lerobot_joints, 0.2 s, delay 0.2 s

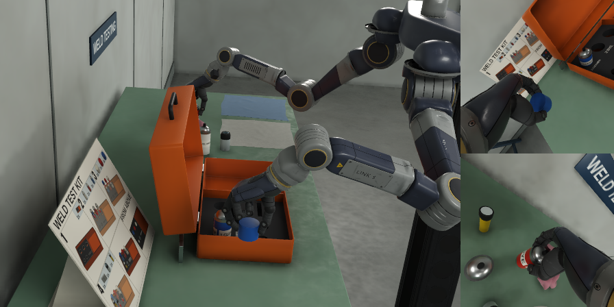R joints 31 54 -1 47 14 -65 -22, 648 -481 129, 1 -1 -100, 98 -17 1, 37, tips 15 20 124, 24 72 125, 6 72 125, -9 41 57, -21 40 52. L joints 82 63 -67 86 76 -75 -26, 483 437 212, 0 0 -100, -94 35 0, 37, tips 15 -20 124, 24 -72 125, 6 -72 125, -10 -43 56, -22 -42 51. Torso joints 636. Base. Camera 569 1501 837, -3 -92 -40, -100 0 7
{"right_j1.pos": 30.9, "right_j2.pos": 53.7, "right_j3.pos": -0.9, "right_j4.pos": 46.8, "right_j5.pos": 13.9, "right_j6.pos": -65.3, "right_j7.pos": -22.0, "right_grip.pos": 39, "right_thumb_x.pos": 15.4, "right_thumb_y.pos": 19.8, "right_thumb_z.pos": 124.2, "right_index_x.pos": 24.3, "right_index_y.pos": 71.9, "right_index_z.pos": 125.2, "right_middle_x.pos": 6.3, "right_middle_y.pos": 72.5, "right_middle_z.pos": 124.9, "right_ring_x.pos": -9.4, "right_ring_y.pos": 41.1, "right_ring_z.pos": 57.1, "right_little_x.pos": -21.2, "right_little_y.pos": 39.8, "right_little_z.pos": 52.3, "left_j1.pos": 82.3, "left_j2.pos": 63.3, "left_j3.pos": -66.9, "left_j4.pos": 86.3, "left_j5.pos": 76.4, "left_j6.pos": -75.2, "left_j7.pos": -26.3, "left_grip.pos": 38, "left_thumb_x.pos": 14.8, "left_thumb_y.pos": -20.0, "left_thumb_z.pos": 124.5, "left_index_x.pos": 23.5, "left_index_y.pos": -71.8, "left_index_z.pos": 125.4, "left_middle_x.pos": 6.4, "left_middle_y.pos": -71.8, "left_middle_z.pos": 125.3, "left_ring_x.pos": -10.1, "left_ring_y.pos": -42.8, "left_ring_z.pos": 55.6, "left_little_x.pos": -22.1, "left_little_y.pos": -42.2, "left_little_z.pos": 50.7, "t1.pos": 636.2, "forward.pos": 0.0, "left.pos": 0.0, "turn_left.pos": 0.0}

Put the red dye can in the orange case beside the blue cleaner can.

{"right_j1.pos": 30.2, "right_j2.pos": 56.0, "right_j3.pos": -1.3, "right_j4.pos": 58.9, "right_j5.pos": 13.5, "right_j6.pos": -79.7, "right_j7.pos": -18.8, "right_grip.pos": 23, "right_thumb_x.pos": 17.4, "right_thumb_y.pos": 43.8, "right_thumb_z.pos": 118.2, "right_index_x.pos": 22.7, "right_index_y.pos": 59.7, "right_index_z.pos": 122.6, "right_middle_x.pos": 6.0, "right_middle_y.pos": 60.2, "right_middle_z.pos": 121.1, "right_ring_x.pos": -10.4, "right_ring_y.pos": 41.9, "right_ring_z.pos": 56.4, "right_little_x.pos": -21.1, "right_little_y.pos": 40.8, "right_little_z.pos": 51.4, "left_j1.pos": 82.3, "left_j2.pos": 63.3, "left_j3.pos": -66.8, "left_j4.pos": 86.3, "left_j5.pos": 76.4, "left_j6.pos": -75.2, "left_j7.pos": -26.3, "left_grip.pos": 23, "left_thumb_x.pos": 15.9, "left_thumb_y.pos": -34.0, "left_thumb_z.pos": 121.7, "left_index_x.pos": 22.8, "left_index_y.pos": -63.9, "left_index_z.pos": 123.4, "left_middle_x.pos": 6.3, "left_middle_y.pos": -65.4, "left_middle_z.pos": 123.7, "left_ring_x.pos": -10.6, "left_ring_y.pos": -42.4, "left_ring_z.pos": 56.0, "left_little_x.pos": -21.7, "left_little_y.pos": -42.2, "left_little_z.pos": 50.7, "t1.pos": 636.2, "forward.pos": 0.0, "left.pos": -0.1, "turn_left.pos": 0.0}
